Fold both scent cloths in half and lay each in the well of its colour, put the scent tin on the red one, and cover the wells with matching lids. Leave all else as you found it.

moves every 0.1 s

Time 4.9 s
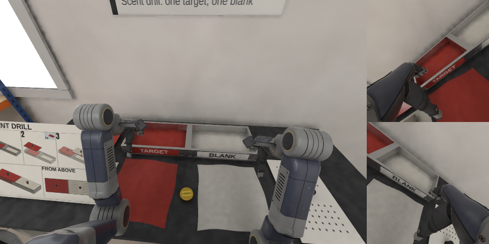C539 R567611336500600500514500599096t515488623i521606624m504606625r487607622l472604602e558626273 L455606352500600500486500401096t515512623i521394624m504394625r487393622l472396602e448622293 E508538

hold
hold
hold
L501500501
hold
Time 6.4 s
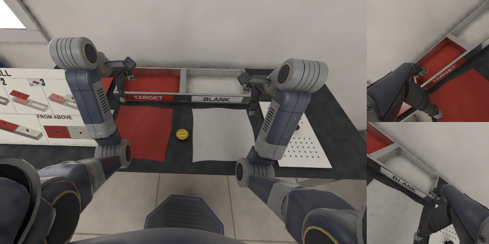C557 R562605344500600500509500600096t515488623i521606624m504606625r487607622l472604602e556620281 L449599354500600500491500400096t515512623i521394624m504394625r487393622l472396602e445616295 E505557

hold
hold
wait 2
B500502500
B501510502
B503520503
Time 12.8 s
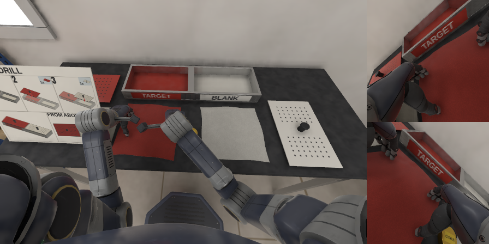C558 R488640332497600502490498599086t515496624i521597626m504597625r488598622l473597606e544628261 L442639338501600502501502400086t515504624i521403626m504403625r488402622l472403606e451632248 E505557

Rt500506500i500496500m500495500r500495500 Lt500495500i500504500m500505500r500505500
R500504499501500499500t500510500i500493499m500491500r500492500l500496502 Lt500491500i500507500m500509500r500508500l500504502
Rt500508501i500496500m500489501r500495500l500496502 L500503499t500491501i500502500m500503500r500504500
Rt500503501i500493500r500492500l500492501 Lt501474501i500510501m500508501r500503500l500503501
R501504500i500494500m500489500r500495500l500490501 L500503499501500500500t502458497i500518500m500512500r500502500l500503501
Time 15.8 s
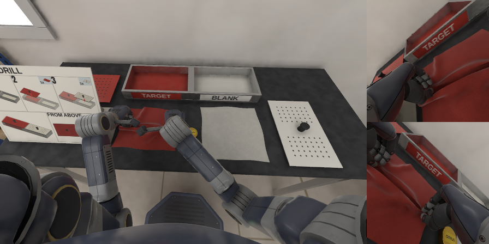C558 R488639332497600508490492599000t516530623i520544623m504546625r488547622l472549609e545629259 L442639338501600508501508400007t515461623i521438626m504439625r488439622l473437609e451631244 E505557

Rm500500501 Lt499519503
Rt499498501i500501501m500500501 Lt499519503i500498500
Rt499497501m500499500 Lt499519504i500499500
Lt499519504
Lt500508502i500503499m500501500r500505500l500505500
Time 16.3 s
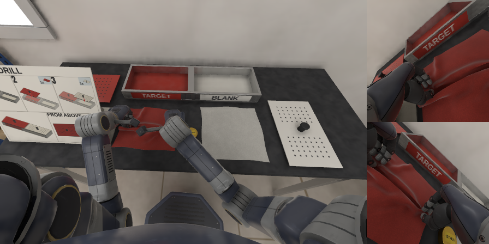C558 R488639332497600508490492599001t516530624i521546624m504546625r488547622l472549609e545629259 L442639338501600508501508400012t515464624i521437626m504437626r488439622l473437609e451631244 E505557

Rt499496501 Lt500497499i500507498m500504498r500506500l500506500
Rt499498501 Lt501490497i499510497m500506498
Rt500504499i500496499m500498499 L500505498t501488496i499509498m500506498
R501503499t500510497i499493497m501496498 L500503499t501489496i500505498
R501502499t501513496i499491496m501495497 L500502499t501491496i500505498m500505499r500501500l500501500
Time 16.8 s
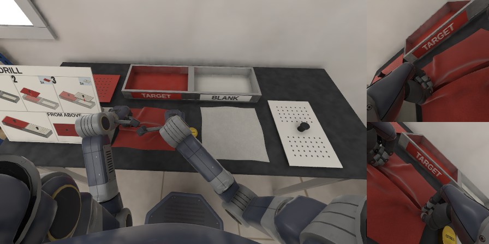C558 R488639332497600507490492599000t516531623i521545624m504546625r488547622l472549609e545629259 L442640338501600508500508400000t515458622i521445624m504441624r488445622l473443609e451631244 E505557

R501501499 L500501499i500506498
R501500498 L500499498t501492497m500504499
R501497498 L500497498r500501500l500501500
R500489498500498500500 L501489498t501491497i499507498m500503499
R499482499500497500500 L501482498500499500500r500502500l500502500
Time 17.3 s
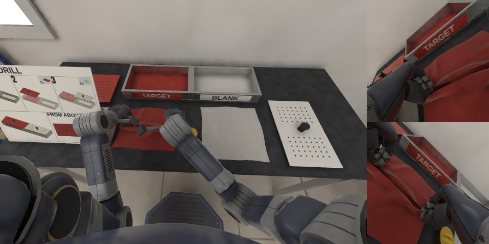C558 R488636332498600507488493599000t516531623i522544623m504545625r488547622l472549609e545629259 L442636337501600507501507400000t515456621i521445625m504445624r488446622l472445609e451632245 E505557

R499478499500497500500 L502478499499498500500t502491497m500502500
R499478499500497500500 L502478499i499508497
R500480499500497500500 L502479499499499500500t502490496m500503499r500501500l500501500
R500483499 L502483499i500509497r500501500
R500490499500499500500 L501490498
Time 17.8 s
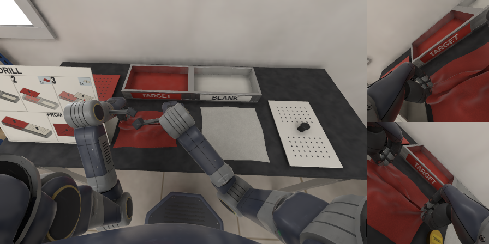C558 R488626331497600507484493598000t516531623i522544623m504545625r488547622l472549609e542626265 L443626337501600506503506400000t515456622i521445625m504446624r488448622l472447609e450632255 E505557

hold
Lt502489496m501503499r500501500l500501500
hold
hold
Li499508497
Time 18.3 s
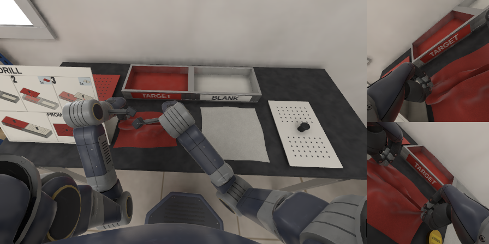C558 R488626331498600507484493598000t516531623i522544623m504545625r488547622l472549609e541626265 L443626337501600505503505400000t515454621i522446625m504446624r488449622l472447609e449631255 E505557

hold
hold
Lr500501500
Lm500504499l500501500
hold
hold
Lt502491497i499509497
hold
Lm500504498
Lt502491496i498510496m500505498r500501500l500501500
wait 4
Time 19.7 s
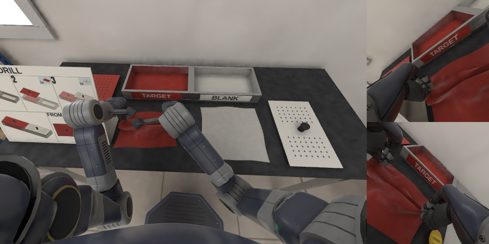C558 R488626331498600507484493598000t516531623i522544623m504545625r488547622l472549609e541626265 L443626337501600505503505400000t514452621i521446625m504447625r488451622l472449609e450631255 E505557

hold
hold
hold
hold
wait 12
L501503500
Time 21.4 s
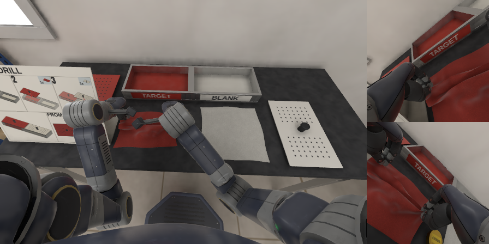C558 R488626331498600507484493598000t516531623i522544623m504545625r488547622l472549609e541626265 L443626337501600505503505400000t514452621i521446625m504448625r488451622l472449609e450631255 E505557

L501508500
L501510499t502499499i500503498m500498499r499494501l499495501
L501510498499500500500t502515503i500491500m500488501r500489500l499486501
L501509499t501525503i500483500m500482501r500480500l500479500
L500507499t501524503i500483501m500484501l501486499
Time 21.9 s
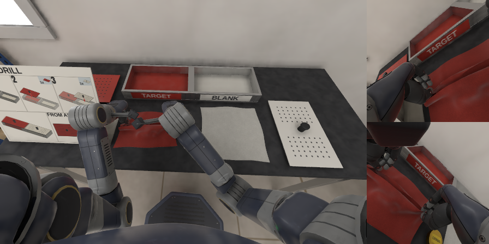C558 R488626331498600507484493598000t516531623i522544623m504545625r488547622l472549609e541626265 L443631337501600504503504400013t515465623i521438625m504437625r487440622l471436610e450632251 E505557

L500503499500501500500i500490500r500490499l501492499
Lt500505500r500494499l501495499
L501497498499500500500
L501495496499500500500
L500493493l500499500
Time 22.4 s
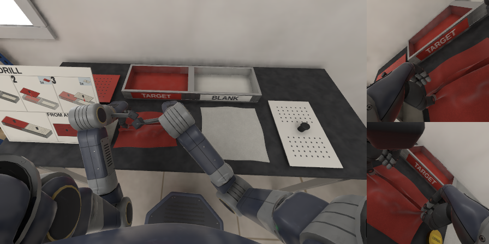C558 R488626331498600507484493598000t516531623i522544623m504545625r488547622l472549609e541626265 L443631336501600503502503400035t515479624i521428625m504428625r487427621l472426609e450632251 E505557

L500492490
L500493488499501500500
L500494487
L500495489
L500497491
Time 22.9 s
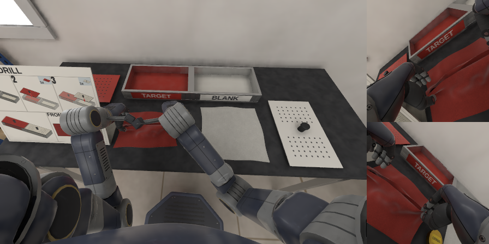C558 R488626331498600507484493598000t516531623i522544623m504545625r488547622l472549609e541626265 L443628331501600503501503400036t515479624i521428625m504428625r487427621l472425609e450632250 E505557

hold
hold
L501500499
hold
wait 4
L501503498500497500500t500496500i500504500m500504500r500504500l500504500
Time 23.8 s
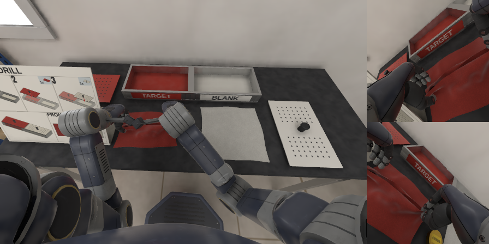C558 R488626331498600507484493598000t516531623i522544623m504545625r488547622l472549609e541626265 L443628330501600502501502400036t515479624i521428625m504428625r487427621l472425609e451632249 E505557

L501508498500493500500i500502500m500502500
L502511497500492500500t500498500i500502500m500503500r500502500
L502512497500493500500t500496499i500502499m500502499r500501500
L502512498500495500500t501489498i500506499m500504499
L501511499500497500500t500498500i500501500m500501500r500505500l500504500
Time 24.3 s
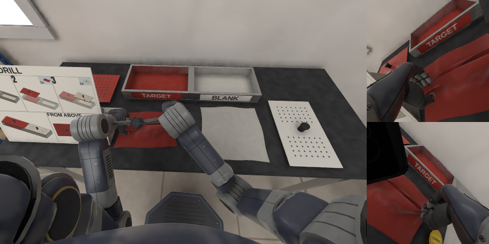C558 R488626331498600507484493598000t516531623i522544623m504545625r488547622l472549609e541626265 L443634329501600502513502401023t515471623i521433624m504433625r487431621l472429609e451631242 E505557

L501510499500498500500t500494499i500503500m500502500r500506500l500506500
L501508499t499506502i500497501m500498501r500499500l500499500
L500506499t499505501
L500505500
Lt500502500m500498500
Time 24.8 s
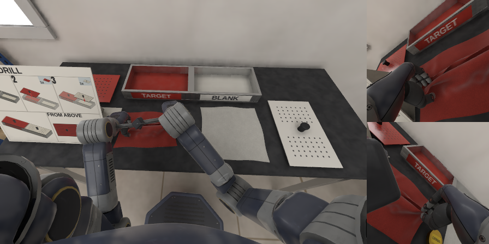C558 R488626332498600507484493598000t516531623i522544623m504545625r488547622l472549609e541626265 L443638329501600502515502401026t515474624i521432625m504433625r487431621l472430609e452631238 E505557

hold
Lt500495500i500504500m500503500r500503500l500504500
Li500505500r500504500l500505500
Lt500495500i500505500m500504501r500504500l500505500
Lt500496500i500505500m500503501r500504500l500505500
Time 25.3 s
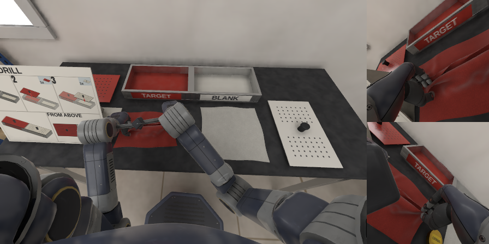C558 R488626331498600507484493598000t516531623i522544623m504545625r488547622l472549609e541626265 L443639329501600502515502401017t515469624i521437625m504437625r487435621l472435609e452631238 E505557

Lt500496500i500505500m500504500r500504500l500505500
Lt500496500i500505500m500505500r500504500l501505500
Lt500496500i500505500m500505500r500504500l501505500
Lt500496500i500506500m500505500r500504500l500505500
Lt500495500i500506500m500506500r500504500l500504500
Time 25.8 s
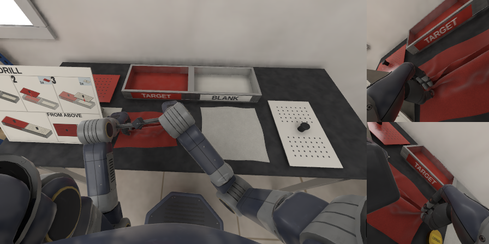C558 R488626331498600507484493598000t516531623i522544623m504545625r488547622l472549609e541626265 L443639329501600502515502401008t514466625i521443626m504443626r487442621l472443609e452631238 E505557

Lt500493499i500508499m500506499r500504500l500504500
Lt501497499i500509498m500507499r500504500l500505500
Li500509498m500508499r500505500l500505500
Li500503499m500506499r500505500l500505500
Lt501493499i500503499m501501499r500507500
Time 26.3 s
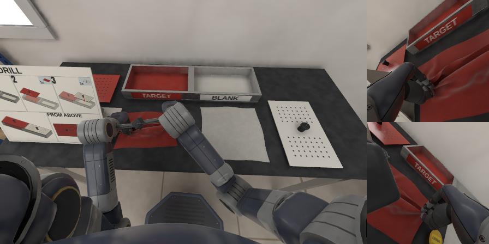C558 R488626331498600507484493598000t516531623i522544623m504545625r488547622l472549609e541626265 L443639329501600502515502401000t514466625i521451625m503450626r487448621l472449609e452631238 E505557

Lt502484496i499506498m501502498
Lt503477492i499510496m501505497
Lt503477492
hold
Li498512495m500507497
hold
hold
Lm501508496
hold
Lt501478491
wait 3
L501499499
L501498499
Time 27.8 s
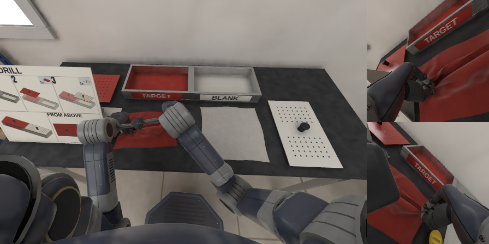C558 R488626331498600507484493598000t516531623i522544623m504545625r488547622l472549609e541626265 L443639329501600502515502401000t516462625i524450626m503449626r487453621l472451609e452631238 E505557

L501496499
L500495499
L500493500
L501490500501501500500
L501486501502501500500
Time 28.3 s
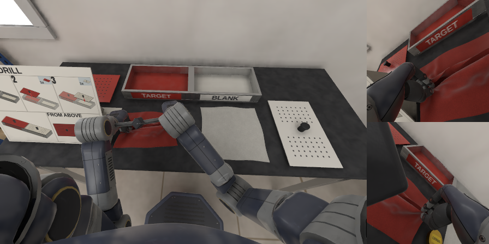C558 R488626331498600507484493598000t516531623i522544623m504545625r488547622l472549609e541626265 L444635329501600502514502401000t516460624i524450626m504451625r487453621l472451609e451631240 E505557

L501484501502502500500
L501484502502502500500
L501484502502502500500
L501486501
L501489501501501500500
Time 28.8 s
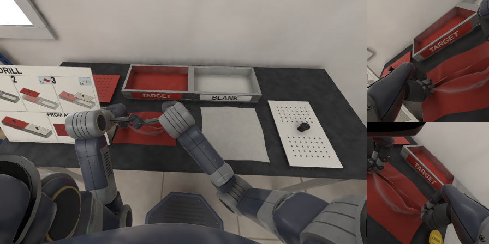C558 R488626331498600507484493598000t516531623i522544623m504545625r488547622l472549609e541626265 L444628330501600506511506401000t516460624i524450626m504451625r487453621l472451609e451632247 E505557

L501492501501501500500
L501495500501501500500
hold
hold
hold
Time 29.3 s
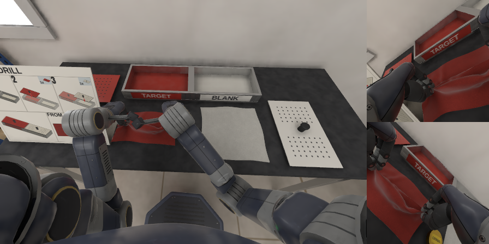C558 R488626331498600507484493598000t516531623i522544623m504545625r488547622l472549609e541626265 L444625331501600507510507401000t516460624i524450626m504451625r487453621l472451609e450632249 E505557

R501490504502499500500 L501490504502500500500
R502479509503498499500 L502479510503500500500
R502471513504498499500 L502471515504500500500
R503467515505497500500 L502467518505499500500
R503463517506496500500 L502464519506499500500
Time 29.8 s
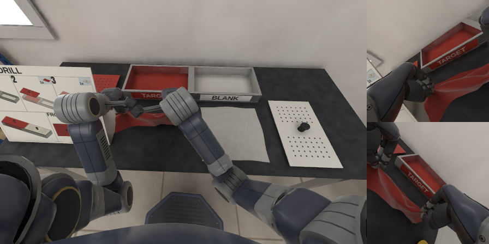C558 R489612338498599514479486597000t516531623i522544623m504545625r488547622l472549609e538623272 L445612339501599514511514402000t516460624i524450626m504451625r487453621l472451609e449630263 E505557

R503462517506496499500 L503463519506500500500
R503462518506497499500 L503463520505500500500
R503463519506497499500 L503464521505499500500
R504466522506497500500 L503466524506499500500t502480492
R504470526505497500500 L503469527506500500500
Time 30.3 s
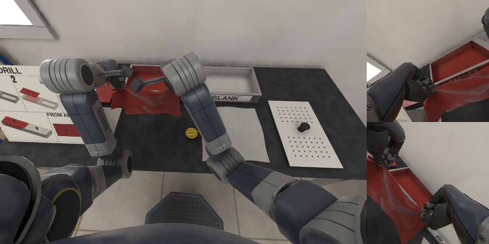C558 R490595349498597523474477594000t516531623i522544623m504545625r488547622l472549609e534613285 L446594350501597523512523403000t516460624i524450626m504451625r487453621l472451609e447622286 E505557

R504475530505497500500 L502475531505500499500
R503480533504498500500 L502481534504499499500
R503487536504498500500 L502487537504499500500
R504492537 L502492538504499500500
R504496537503499500500 L502496537
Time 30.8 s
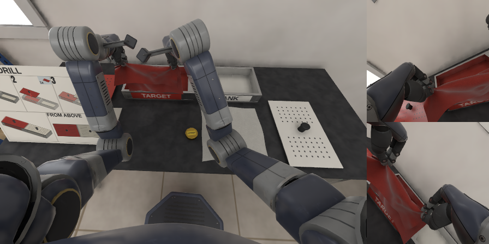C558 R491585370498596530469471591000t516531623i522544623m504545625r488547622l472549609e533604294 L447585372502595530513530405000t516460624i524450626m504451625r487453621l472451609e447614298 E505557

R504497536503499500500 L501497535502499500500
R503498529502499500500 L501498529503499500500
R502498521502500500500 L501498522
R501499511 L501499511
hold
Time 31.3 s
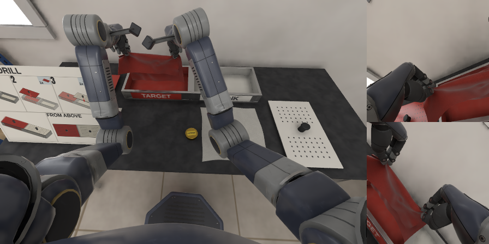C558 R492584383498595532468469590000t516531623i522544623m504545625r488547622l472549609e534599298 L447584384502595532514532406000t516460624i524450626m504451625r487453621l472451609e447609302 E505557

hold
hold
L500499499
hold
hold
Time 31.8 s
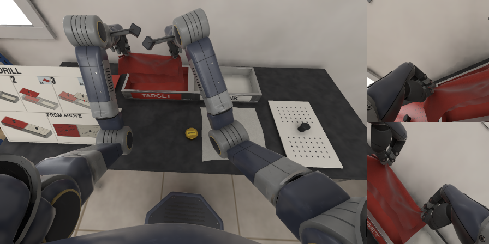C558 R492584383498595532469469590000t516531623i522544623m504545625r488547622l472549609e534599298 L447584385502595533514532406000t516460624i524450626m504451625r487453621l472451609e447610302 E505557

hold
hold
hold
hold
hold
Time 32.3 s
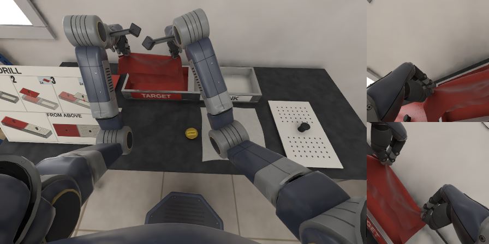C558 R492584383498595532469469590000t516531623i522544623m504545625r488547622l472549609e534599299 L447584384502594533514532406000t516460624i524450626m504451625r487453621l472451609e447610302 E505557

hold
hold
hold
hold
hold
